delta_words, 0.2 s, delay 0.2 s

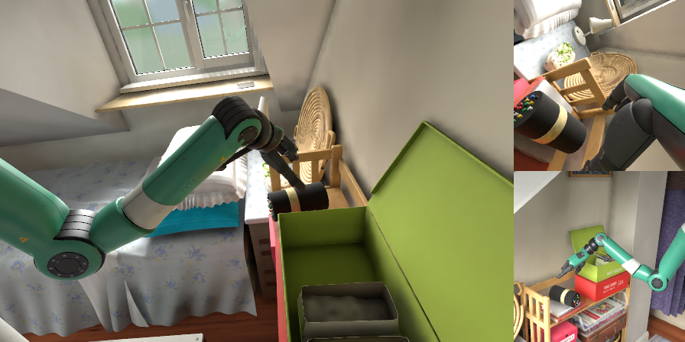R 56 367 565, 55 83 4, 2 -6 100, 75, tips 22 -7 153, 21 123 155, 8 54 93. Camera 586, -7 54 84, 99 13 0

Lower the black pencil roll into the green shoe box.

R left 13 down 40 away 26 tipnear 3 ccw 11 tipright 3 close 1t500500500i500500500m500500500
